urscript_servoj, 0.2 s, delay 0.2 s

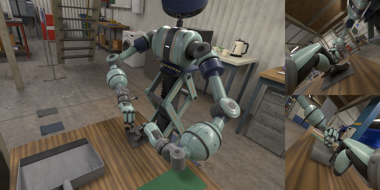R joints 65 8 -95 81 -150 9 -144, 507 240 868, 18 53 -83, 26 79 56, 0, tips 21 44 80, 17 47 124, 6 44 74, -10 40 66. L joints 35 53 -38 62 147 -91 -103, 489 317 893, 0 -74 -67, 1 67 -74, 0, tips 14 -37 126, 24 -49 125, 7 -51 126, -10 -43 55. Torso joints 410. Camera 849 758 1379, -53 -71 -46, -82 56 9
servoj([1.1321, 0.1317, -1.6539, 1.4208, -2.6095, 0.1651, -2.5075]) # right
rq_move(255) # right
set_thumb([0.021, 0.044, 0.080]) # right
set_index([0.017, 0.047, 0.124]) # right
set_middle([0.006, 0.044, 0.074]) # right
set_ring([-0.010, 0.040, 0.066]) # right
servoj([0.6035, 0.9256, -0.6717, 1.0897, 2.5642, -1.5903, -1.7950]) # left
rq_move(255) # left
set_thumb([0.014, -0.037, 0.126]) # left
set_index([0.024, -0.049, 0.125]) # left
set_middle([0.007, -0.051, 0.126]) # left
set_ring([-0.010, -0.043, 0.055]) # left
set_torso([0.410])

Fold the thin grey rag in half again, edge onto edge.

servoj([1.1305, 0.1305, -1.6562, 1.4166, -2.6095, 0.1627, -2.5083]) # right
set_index([0.017, 0.044, 0.123]) # right
set_middle([0.007, 0.044, 0.075]) # right
servoj([0.6042, 0.9220, -0.6730, 1.0818, 2.5608, -1.5940, -1.7970]) # left
set_thumb([0.016, -0.054, 0.120]) # left
set_index([0.022, -0.044, 0.123]) # left
set_middle([0.006, -0.044, 0.123]) # left
set_ring([-0.010, -0.042, 0.056]) # left
